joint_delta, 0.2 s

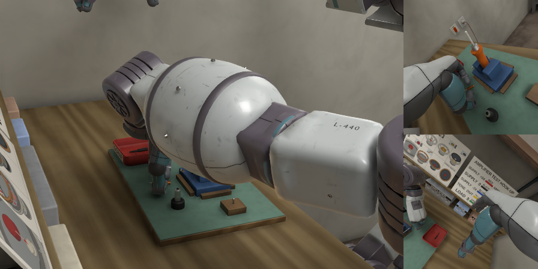R joints 55 136 -24 132 107 -31 29, 534 -450 316, 0 0 -100, 100 0 0, 119, tips 21 -14 152, 30 130 154, 6 130 155. L joints 109 12 -88 96 99 -63 -47, 559 -241 10, 0 -1 -100, 55 83 0, 9, tips 24 -37 133, 26 -78 134, 9 -55 93. Torso joints 291. Camera 963 510 451, -51 -78 -37, -84 54 2

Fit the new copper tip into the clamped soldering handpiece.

L500500501501499499501501t500500500i500500501m499500500
